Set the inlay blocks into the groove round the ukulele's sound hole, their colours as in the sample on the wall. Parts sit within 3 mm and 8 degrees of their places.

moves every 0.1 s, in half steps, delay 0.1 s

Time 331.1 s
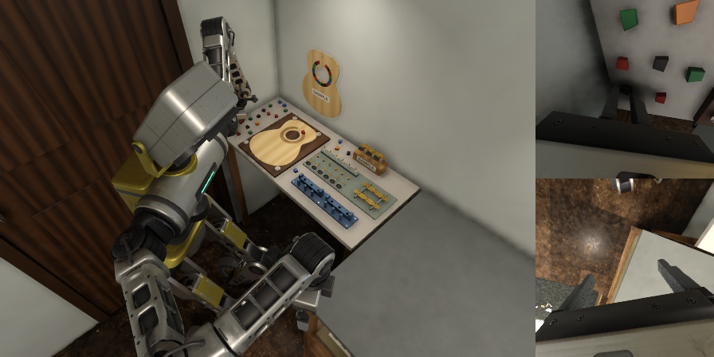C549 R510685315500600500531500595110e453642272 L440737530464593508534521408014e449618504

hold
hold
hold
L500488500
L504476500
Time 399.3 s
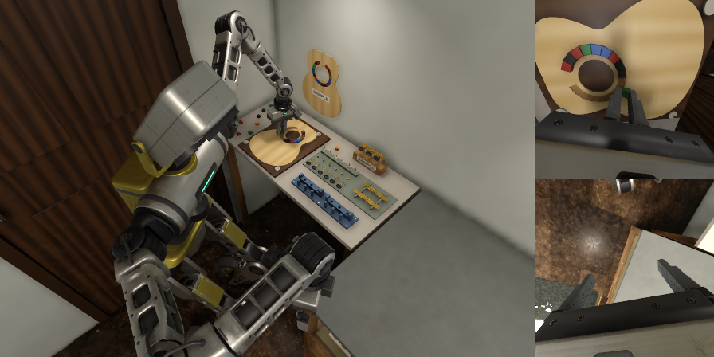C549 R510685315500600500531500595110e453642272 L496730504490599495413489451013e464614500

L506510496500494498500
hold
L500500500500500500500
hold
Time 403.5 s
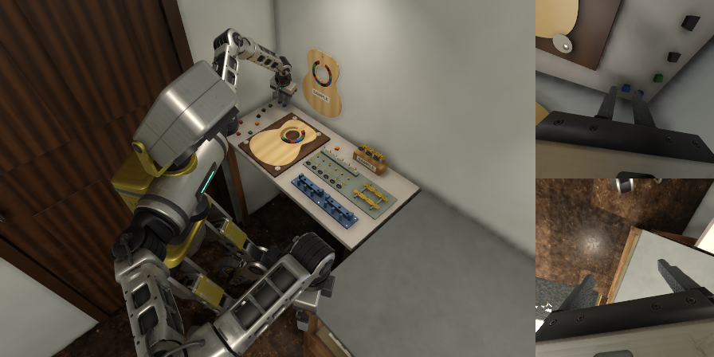C549 R510685315500600500531500595110e453642272 L501731563501597525421485560028e458634511

L500512508
hold
hold
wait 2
L502510504500502500500
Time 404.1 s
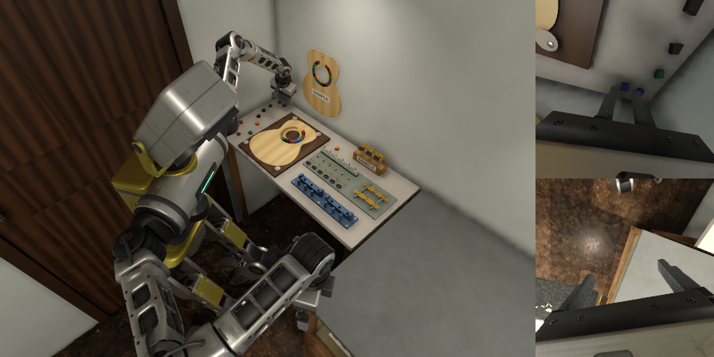C549 R510685315500600500531500595110e453642272 L501733564501597526423485562028e458635512

L502520506500504500500
L502524506
L502518504
L500512502
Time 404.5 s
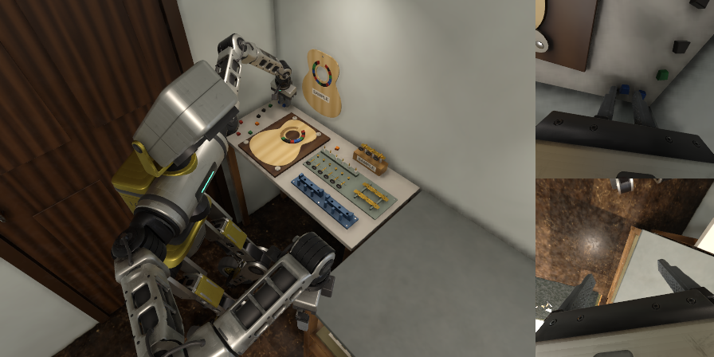C549 R510685315500600500531500595110e453642272 L501737565502597526424485563028e460638512

hold
hold
L502500500500500500472
hold
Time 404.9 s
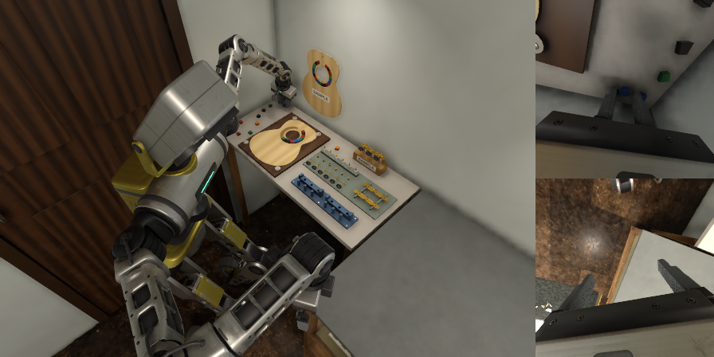C549 R510685315500600500531500595110e453642272 L501738565502597526424485563016e460639512

hold
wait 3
L500486500
L498474498500498500500
L496474492498492500500
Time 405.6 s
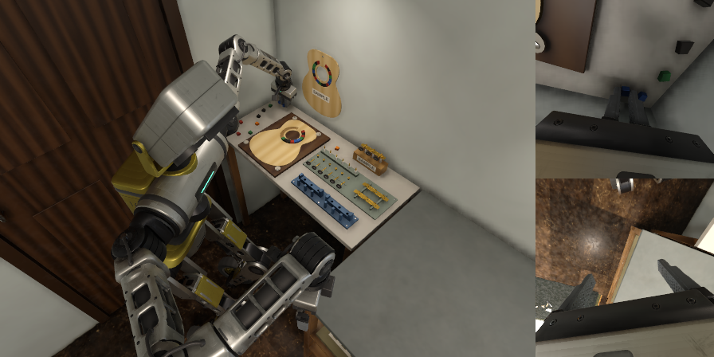C549 R510685315500600500531500595110e453642272 L501736565502597526424484563015e459637512

L494484482498482498500
L493488462496464494500
L489488446494448492500
L486488436492440492500
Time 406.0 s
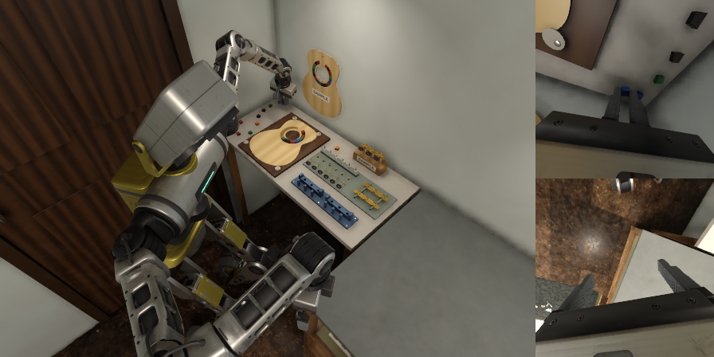C549 R510685315500600500531500595110e453642272 L500732559500597524413488547015e458631510

L486490430492434492500
L486490428492432492500
L484492430492432494500
L484492430494432496500
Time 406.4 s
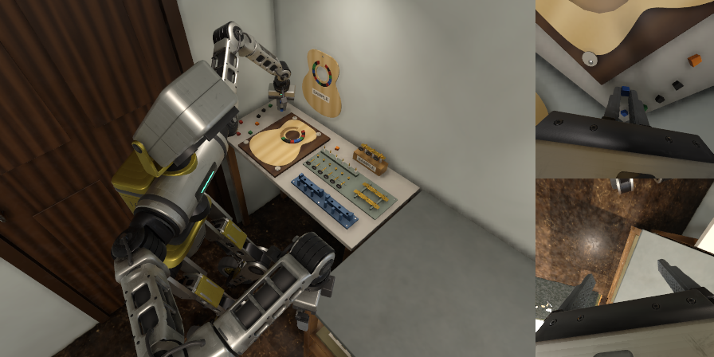C549 R510685315500600500531500595110e453642272 L497730544495598518400495502015e459622506

L486494430494430496500
L486494430496430496500
L486496430496430498500
L486498430498432500500
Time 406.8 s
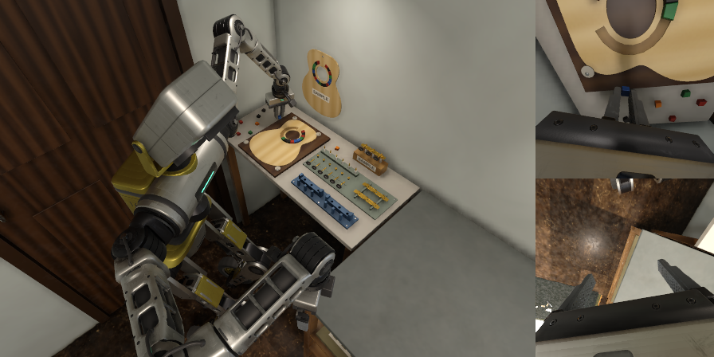C549 R510685315500600500531500595110e453642272 L494728529491599511412497453015e462615501

L484500430498432500500
L484500430498432502500
L486498430500430502500
L486500430502430504500
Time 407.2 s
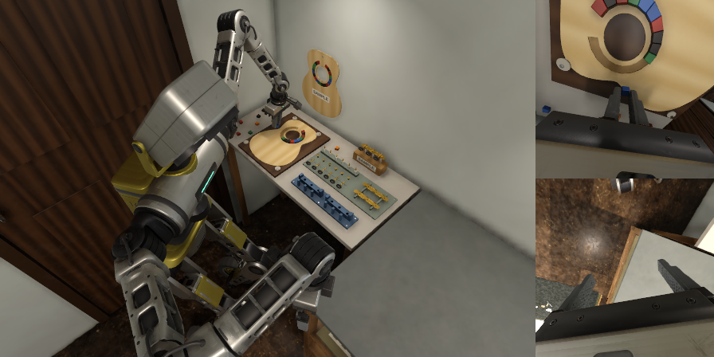C549 R510685315500600500531500595110e453642272 L490728514487599504446496416015e468610495

L486504430502432506500
L486508430502432506500
L486510432502434506500
L487510442502444506500
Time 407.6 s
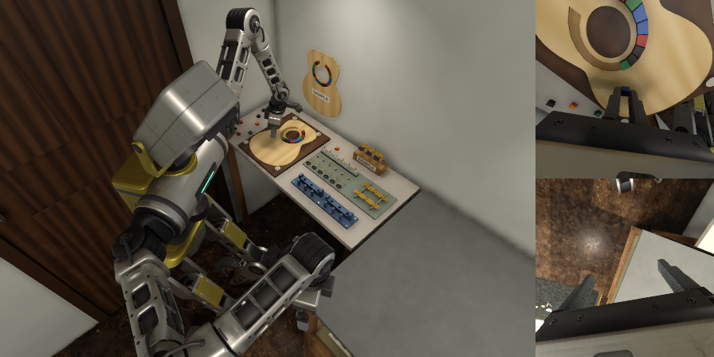C549 R510685315500600500531500595110e453642272 L487729499482598498494497400015e477607489

L491510456502458506500
L495510474502474504500
L496510486500486502500
L498512494
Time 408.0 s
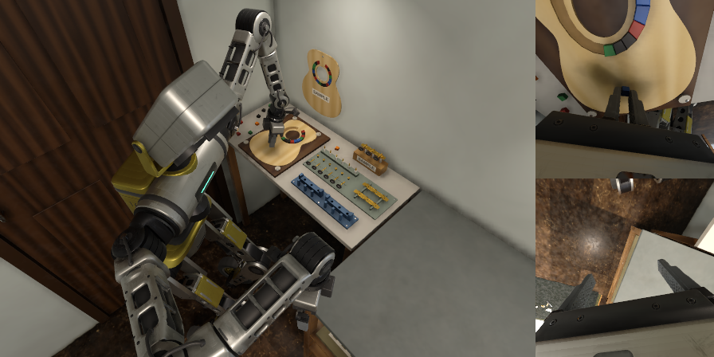C549 R510685315500600500531500595110e453642272 L485731491480598494521499402015e482608487

L500512498
L500510500
L500506502
L500504502
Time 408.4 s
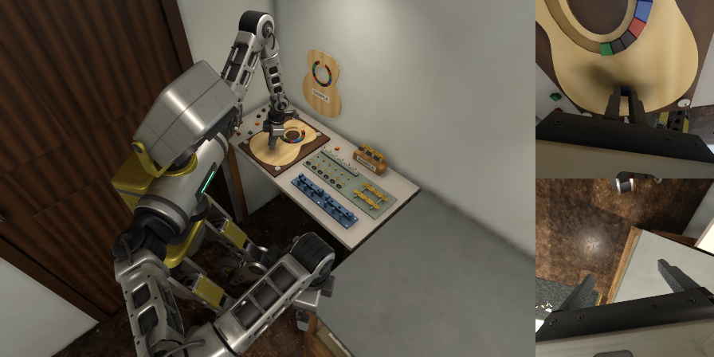C549 R510685315500600500531500595110e453642272 L485734490480598493522498403015e483609488

hold
hold
L500500500500500498511
hold
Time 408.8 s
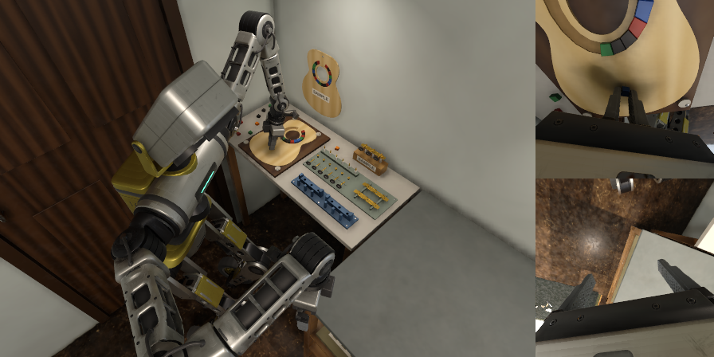C549 R510685315500600500531500595110e453642272 L485734490480598493522498403015e483609488

L500498500
hold
hold
hold
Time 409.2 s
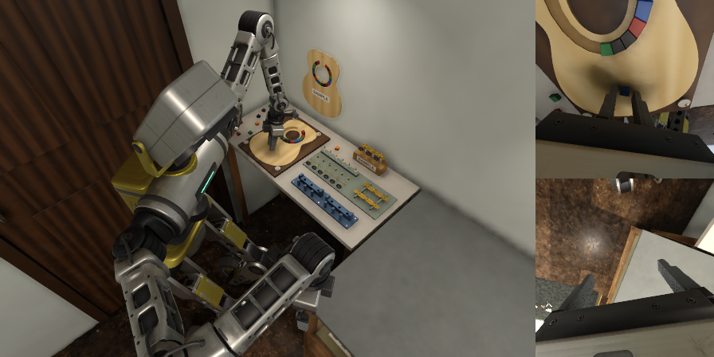C549 R510685315500600500531500595110e453642272 L485734490480598493522498403026e483609488

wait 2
L500486500
L500476500500502500500
L500480500500508500500
L502492500498518498500
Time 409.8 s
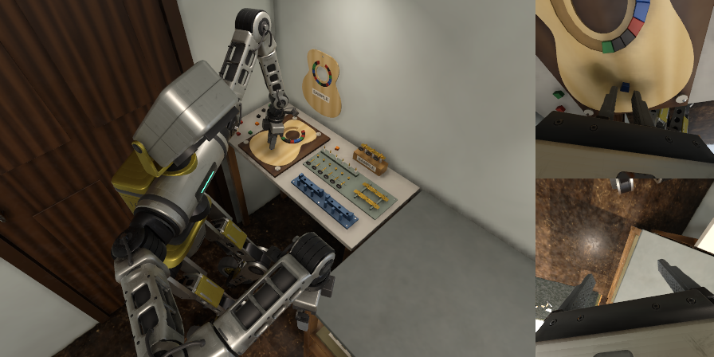C549 R510685315500600500531500595110e453642272 L485730490480598494520498402026e480606486

L502498500494538492500
L500500502492556490500
L500500502492566488500
L502500502492568488500
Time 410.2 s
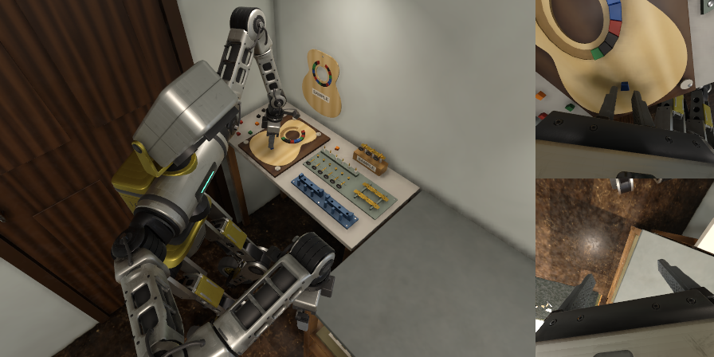C549 R510685315500600500531500595110e453642272 L485730490485599496483493402026e476606488

L502498504492570488500e476498507
L500498504494572490500
L500498502496572490500
L502500502498572488500
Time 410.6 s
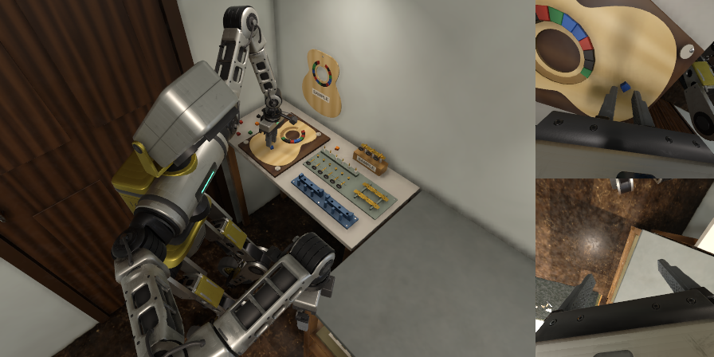C549 R510685315500600500531500595110e453642272 L485729491491600497435492424026e471605490

L502500504498572488500
L500500504500568490500
L500500502500558492500
L500500500500544496500
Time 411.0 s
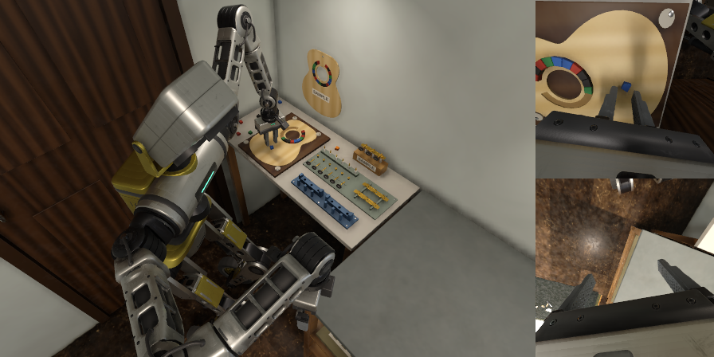C549 R510685315500600500531500595110e453642272 L486729492498600500407498464026e467605491

L500500500500528498500
L500500500500514498500
hold
hold
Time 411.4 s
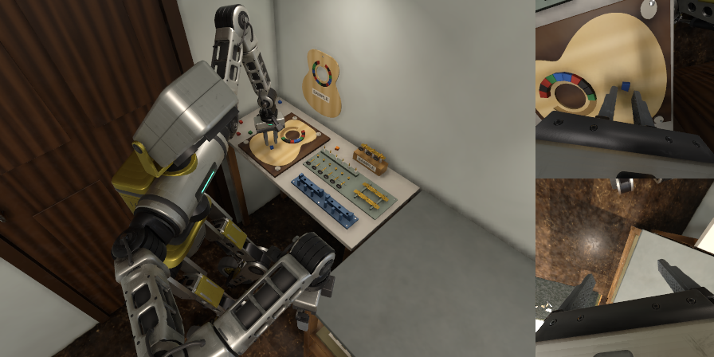C549 R510685315500600500531500595110e453642272 L486729492500600500403500478026e466605492

hold
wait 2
L502512502
L502522500
L500524498
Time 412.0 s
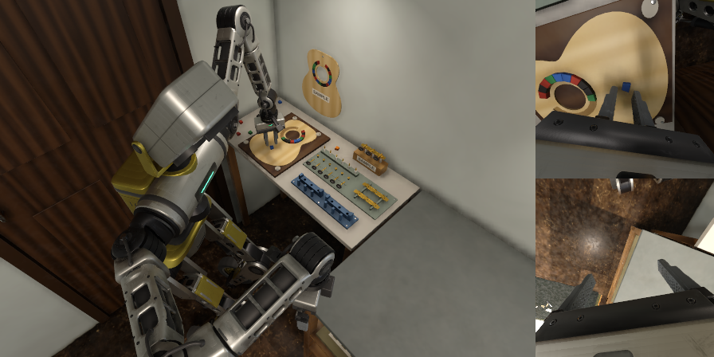C549 R510685315500600500531500595110e453642272 L486732492500600500403500478026e469607492

L500518498
L500510500
L500504500
L500502500
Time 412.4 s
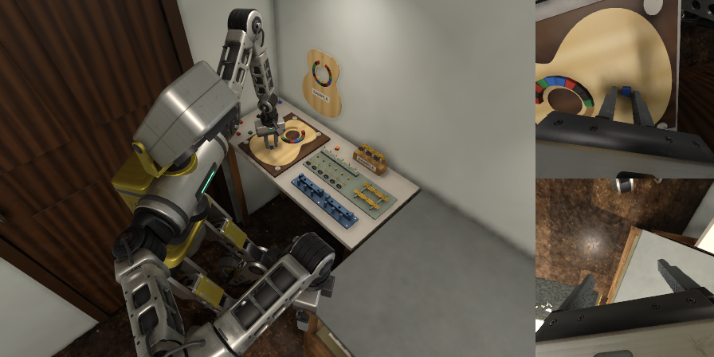C549 R510685315500600500531500595110e453642272 L486734492500600500403500478026e475608491

hold
hold
L500500500500500500474
hold
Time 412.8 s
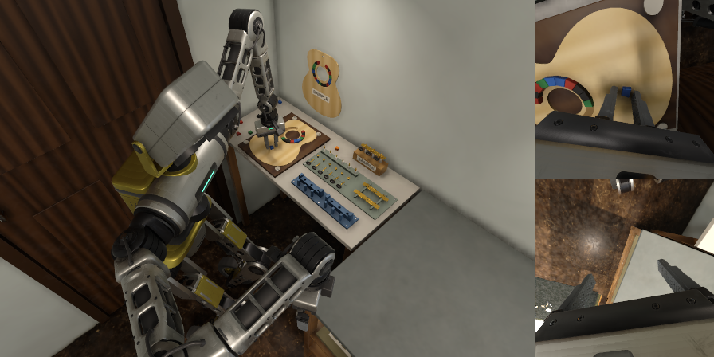C549 R510685315500600500531500595110e453642272 L486734492500600500403500477015e476608491

hold
hold
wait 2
L500486500
L502474504502500500500
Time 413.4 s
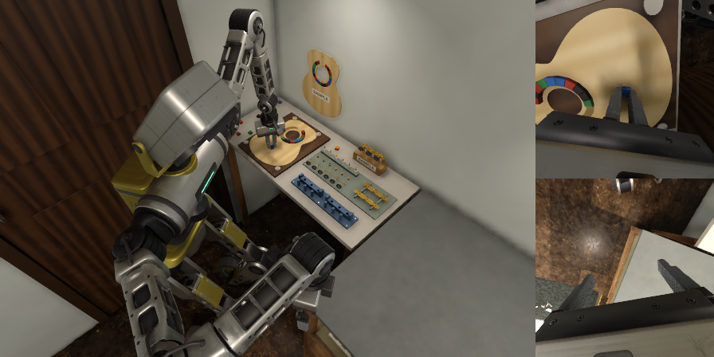C549 R510685315500600500531500595110e453642272 L486733492500600500403500477013e473607491

L511474520500500502500
L523484539498500506500
L538496561496500510500
L546502573498500512500
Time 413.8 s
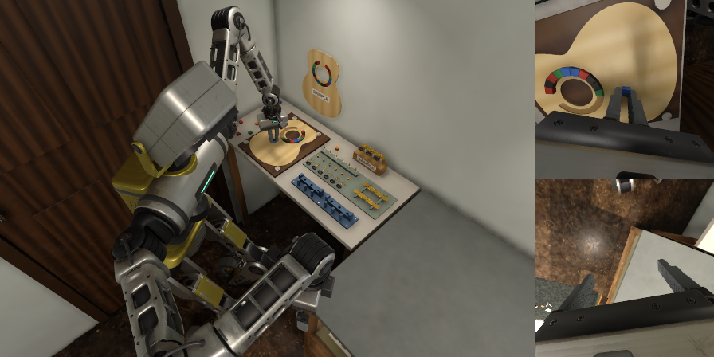C549 R509685315500600500531500595110e453642272 L491730500496600499403496477013e460610498

L537508555498500510500
L519512531
L506508512
L502502504
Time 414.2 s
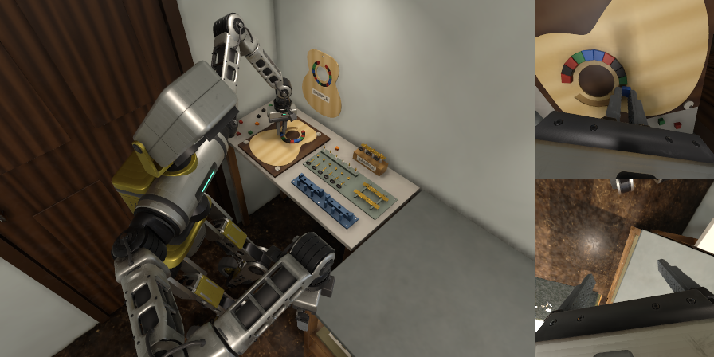C549 R510685315500600500531500595110e453642272 L496731508492600498403491478013e461617502

hold
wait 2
L500510500
L500518502
L500518502
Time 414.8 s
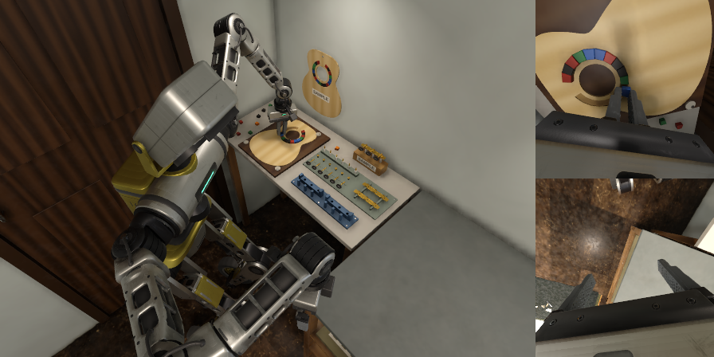C549 R510685315500600500531500595110e453642272 L496733508492600498403491478013e462618503

L502510500
L504504500
L506502500
L506502500500500498500
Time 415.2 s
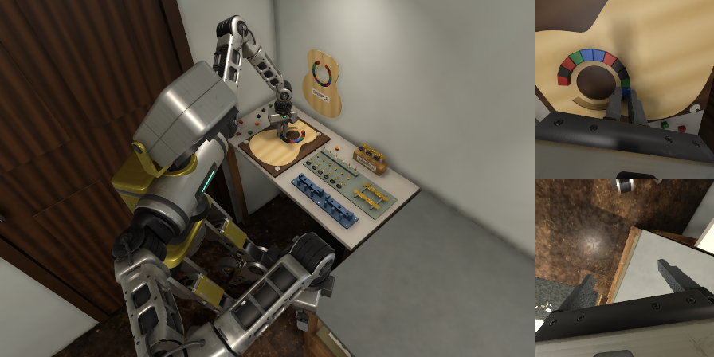C549 R510685315500600500531500595110e453642272 L496735508492600498403491477013e463619503

L504502500502500494500
L502504500504500488500
L498506500504500486500
L498504500502500490500
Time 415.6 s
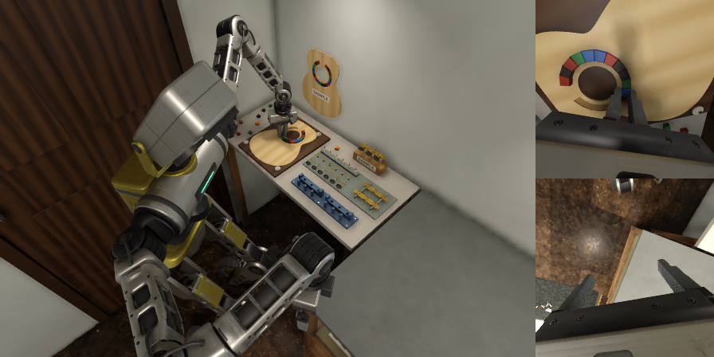C549 R509685315500600500531500595110e453642272 L497735508497600500403497477013e463617502

hold
hold
hold
L500502500500500500512
L500500500
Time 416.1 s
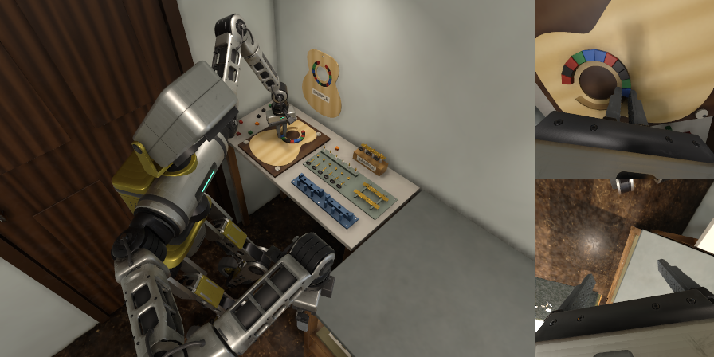C549 R510685315500600500531500595110e453642272 L497735508500600500403500477013e462617502

hold
hold
hold
hold
L500486500
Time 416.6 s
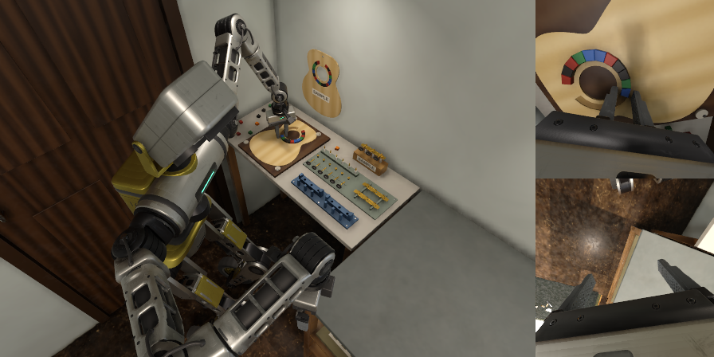C549 R510685315500600500531500595110e453642272 L497735508500600500403500477025e462617502

L498474502
L490472508500498502500
L476478515502496502500
L451484531504492502500
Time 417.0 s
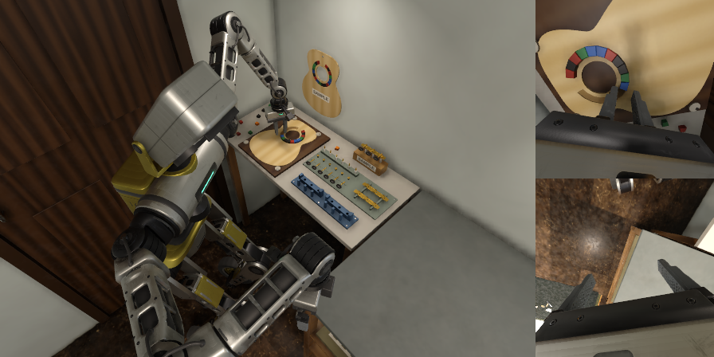C549 R510685315500600500531500595110e453642272 L494730509499600501403500476025e458613500

L429486544506488502500
L417490554506484504500
L412494560508482504500
L410498562508482504500
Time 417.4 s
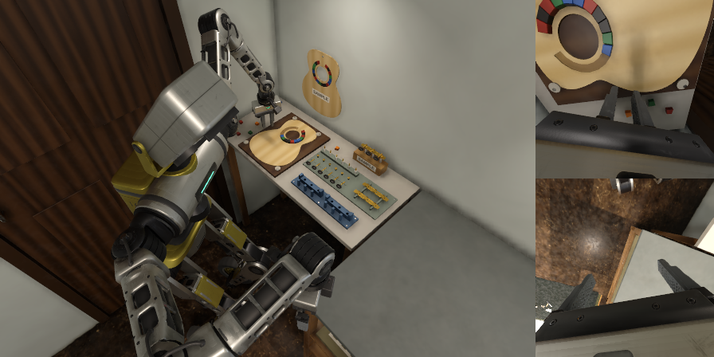C549 R510685315500600500531500595110e453642272 L478728520497600505406499466025e449610498

L410502560508484504500
L410506560510484504500
L412510558510484504500
L427512548508486502500
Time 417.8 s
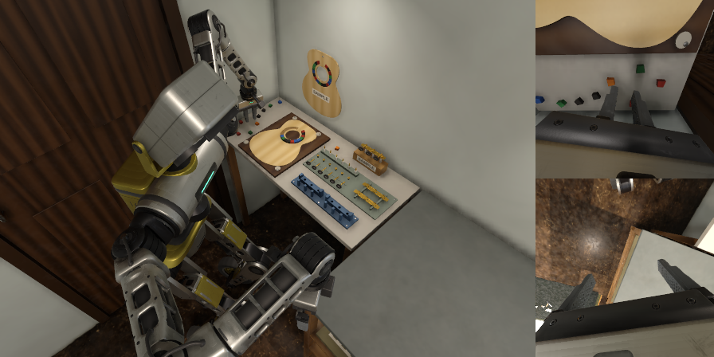C549 R510685315500600500531500595110e453642272 L461729532494599510410499456025e443611498

L445516537506490502500
L467518523504494502500
L484518512
L494510504
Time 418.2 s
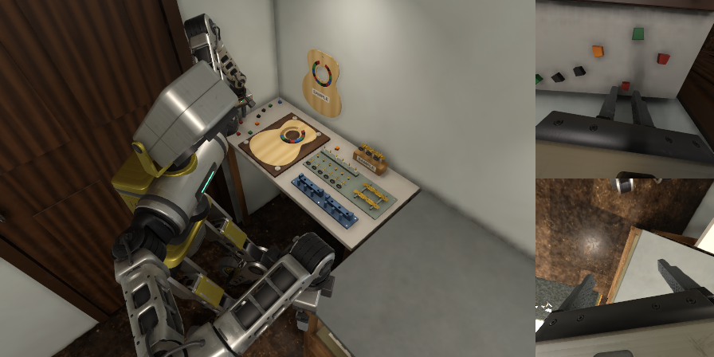C549 R510685315500600500531500595110e453642272 L450733539492599513413500450025e438615501

hold
L500500500
hold
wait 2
L502512502
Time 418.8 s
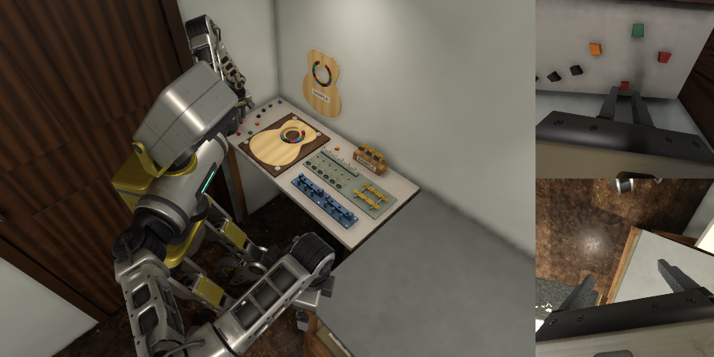C549 R510685315500600500531500595110e453642272 L450733539492599513413500450025e439615501

L500522504500502500500
L500524504
L498518504
L498510502
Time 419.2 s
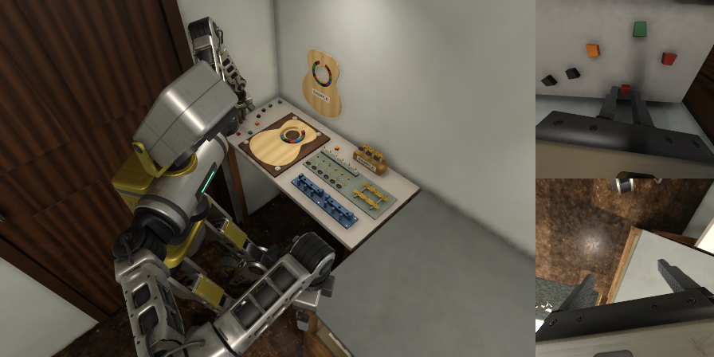C549 R510685315500600500531500595110e453642272 L450737540492599513413500451025e440619503

L500506502
L500502500
hold
L500500500500500500475
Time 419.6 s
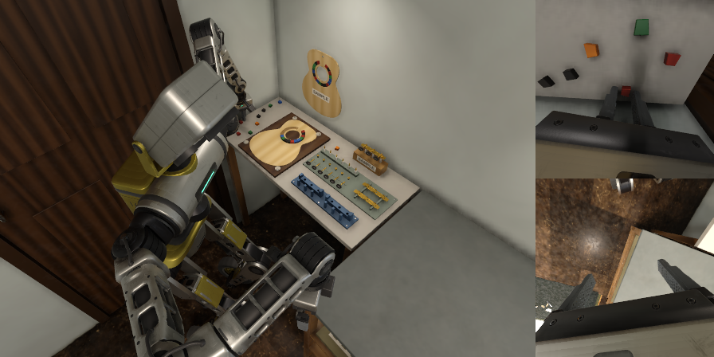C549 R510685315500600500531500595110e453642272 L450738540492599513413500451025e441619504

hold
L500500500
hold
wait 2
L500486500
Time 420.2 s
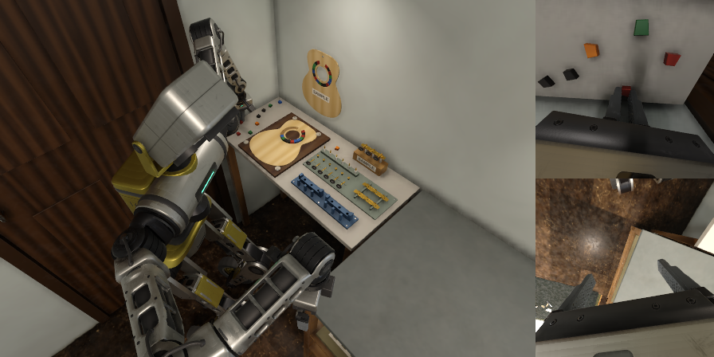C549 R510685315500600500531500595110e453642272 L450738540492599514413500451013e441619504

L502472498
L512470492500506500500
L531476481500512502500
L561478464500522502500
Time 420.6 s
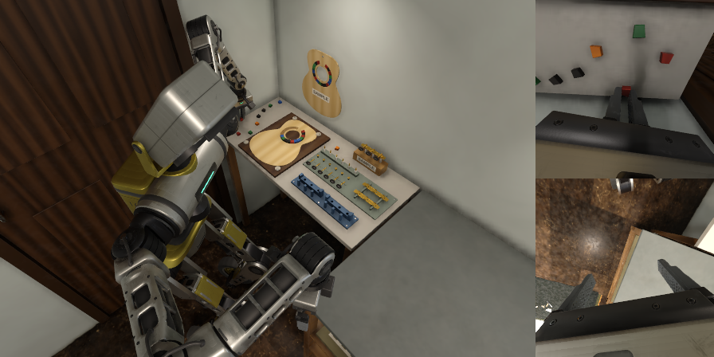C549 R509685315500600500531500595110e453642272 L453733538492599514411499454013e441615501

L587478448498532504500
L604480439498538506500
L612486433498542506500
L614492431498542506500
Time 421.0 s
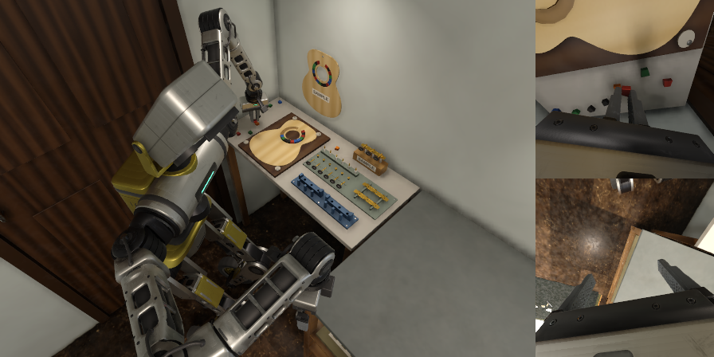C549 R510685315500600500531500595110e453642272 L474728525492598515402495480013e455609497

L610498433498540504500
L591504444498534504500
L571510458498526502500
L545514475498516500500
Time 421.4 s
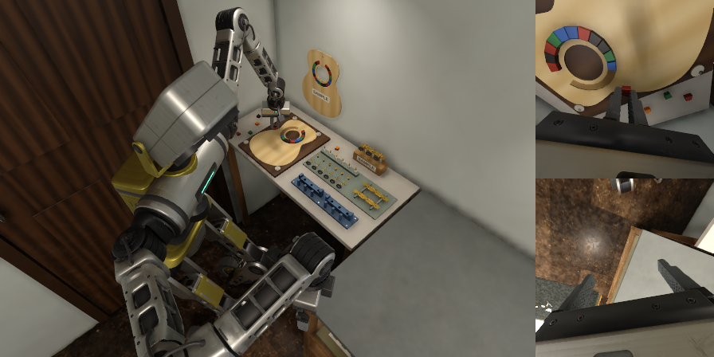C549 R510685315500600500531500595110e453642272 L493729513492598516400491505013e467610496

L522516487500508500500
L508512496500504500500
hold
L500500500
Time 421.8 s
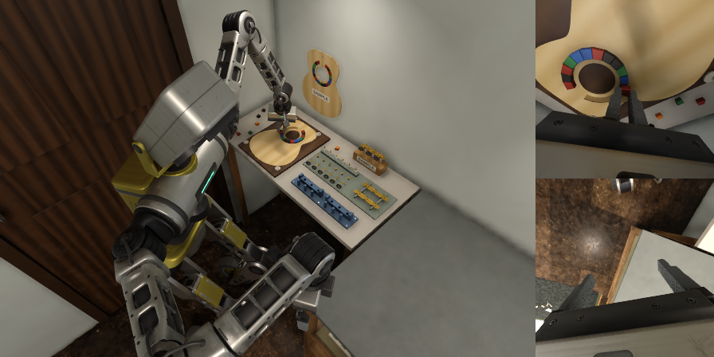C549 R510685315500600500531500595110e453642272 L496731512493598516401491509013e469612497

hold
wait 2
L500510502
L500518502
L502518500
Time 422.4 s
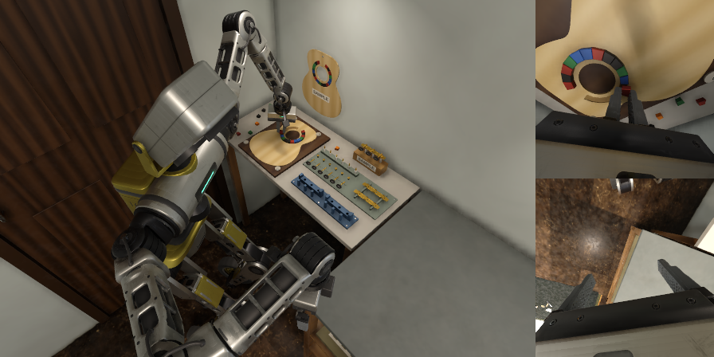C549 R510685315500600500531500595110e453642272 L496733512493598516401491509013e471613498

L502510498
L502504498
L504502498
L506502498500500498500
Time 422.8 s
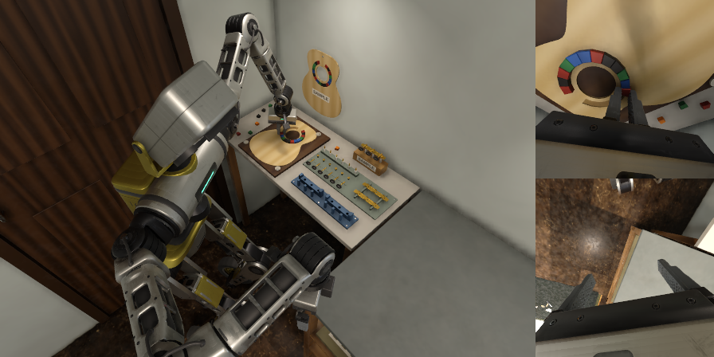C549 R510685315500600500531500595110e453642272 L496734511493598516401491509013e472614498

L506504500500500494500
L500504502500500488500
L498504502498500484500
hold
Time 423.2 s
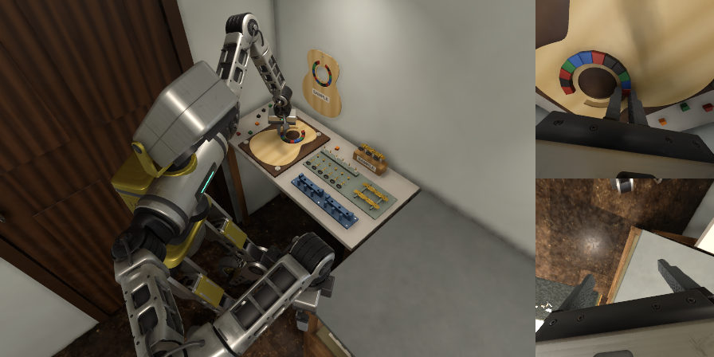C549 R509685315500600500531500595110e453642272 L497735511499599516400497509013e471613497

L498504500
hold
hold
L498502500500500500512
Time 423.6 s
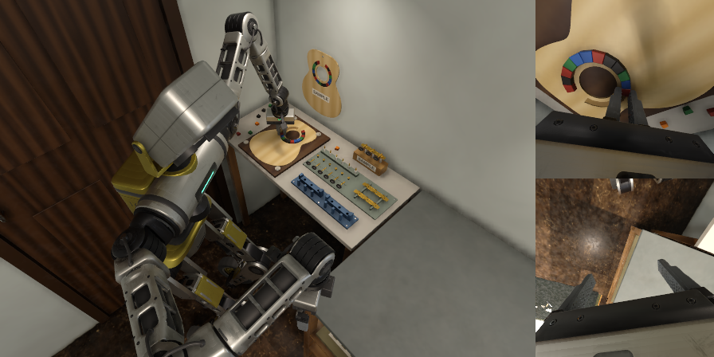C549 R510685315500600500531500595110e453642272 L497735511501599516400500509013e471613497

L500500500
hold
hold
hold
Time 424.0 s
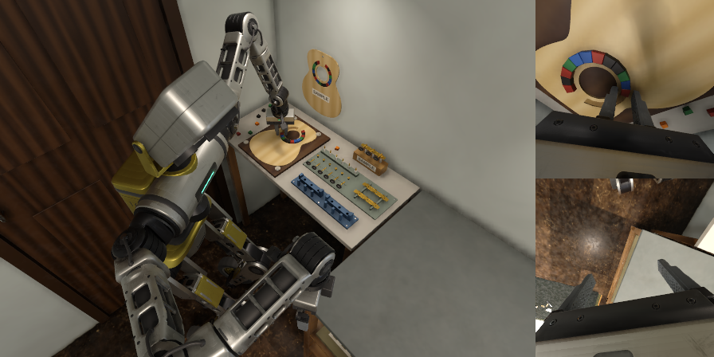C549 R510685315500600500531500595110e453642272 L497735511501599516400500509025e471613497

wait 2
L500486500
L498474502500498500500
L494472510498492500500
L489480524498484500500
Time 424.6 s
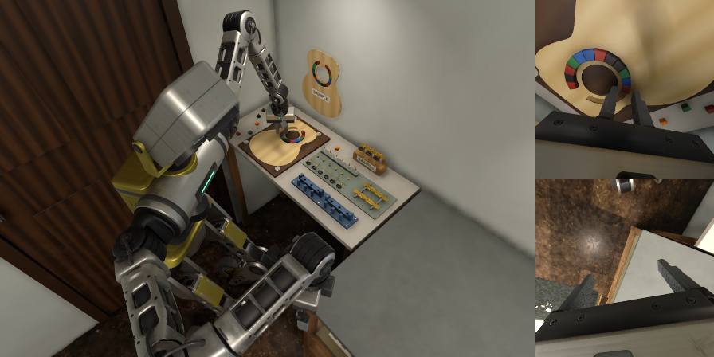C549 R510685315500600500531500595110e453642272 L496731512501599516400500508025e467610496

L479484547498466498500
L468488569496452498500
L462492583494442498500
L460496587494438498500
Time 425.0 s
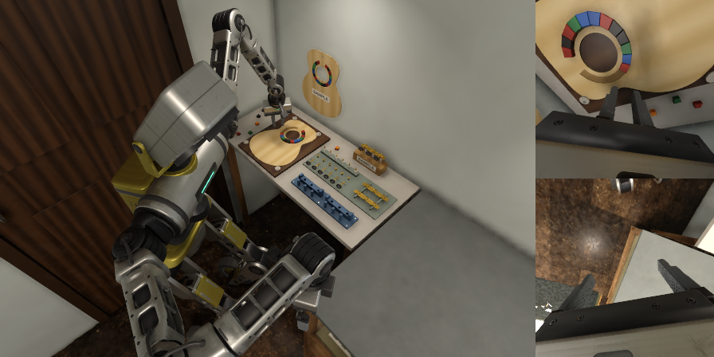C549 R510685315500600500531500595110e453642272 L491728523498599513402501480025e458613500

L460498589498438498500
L460502589498438500500
L458508589498436500500
L460512587500438502500
